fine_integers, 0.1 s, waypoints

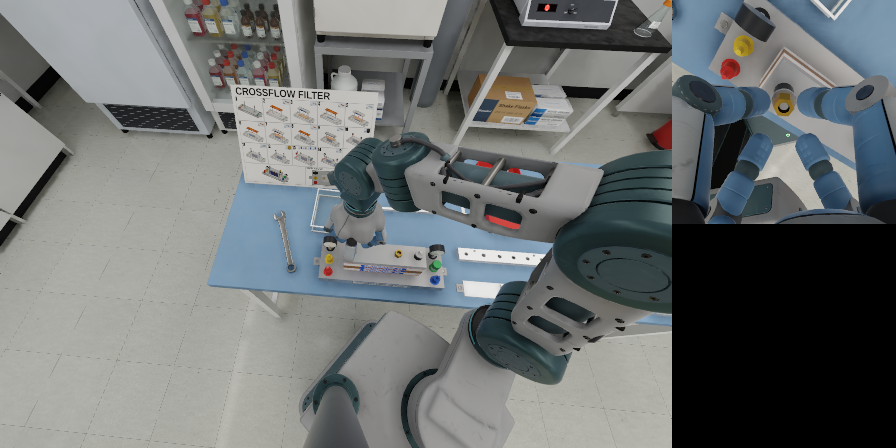R 203 353 171, 0 0 -100, 49 -87 0, 36, tips 0 -28 158, 27 0 157, 0 27 157, -27 0 157. Base. Head 43 62. Camera -14 207 745, 34 32 -89, 69 -73 0
20312,35298,17120,-30395,-7871,4,3587,0,-2768,15754,2711,0,15745,0,2719,15727,-2686,0,15696,0,0,0,7580,10871

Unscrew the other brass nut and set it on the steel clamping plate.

20352,35291,14667,-30721,-6538,9,3592,0,-2807,15745,2801,0,15729,0,2675,15743,-2723,0,15709,1,0,0,7521,10839
